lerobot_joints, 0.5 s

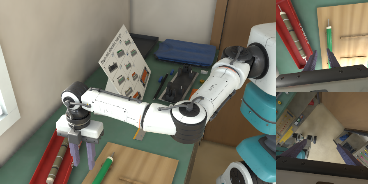R joints -2 114 35 122 -52 103 -136, 290 -331 321, 0 0 -100, 0 -100 0, 128. L joints 98 132 -93 80 84 -92 -84, 30 736 91, 0 1 -100, -53 -85 -1, 40. Torso joints 363. Base. Camera -620 752 782, 80 -24 -55, -28 -96 1
{"right_j1.pos": -1.7, "right_j2.pos": 113.6, "right_j3.pos": 35.3, "right_j4.pos": 121.5, "right_j5.pos": -51.7, "right_j6.pos": 102.8, "right_j7.pos": -136.0, "right_grip.pos": 100, "left_j1.pos": 97.9, "left_j2.pos": 131.8, "left_j3.pos": -92.6, "left_j4.pos": 80.1, "left_j5.pos": 83.8, "left_j6.pos": -91.8, "left_j7.pos": -83.6, "left_grip.pos": 31, "t1.pos": 362.8, "forward.pos": 0.0, "left.pos": 0.0, "turn_left.pos": 0.0}

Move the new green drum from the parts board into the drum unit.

{"right_j1.pos": -1.7, "right_j2.pos": 113.5, "right_j3.pos": 35.2, "right_j4.pos": 121.6, "right_j5.pos": -51.8, "right_j6.pos": 102.8, "right_j7.pos": -136.0, "right_grip.pos": 100, "left_j1.pos": 100.0, "left_j2.pos": 139.4, "left_j3.pos": -96.2, "left_j4.pos": 84.9, "left_j5.pos": 82.3, "left_j6.pos": -89.5, "left_j7.pos": -89.0, "left_grip.pos": 31, "t1.pos": 363.1, "forward.pos": -0.1, "left.pos": -0.1, "turn_left.pos": 0.0}
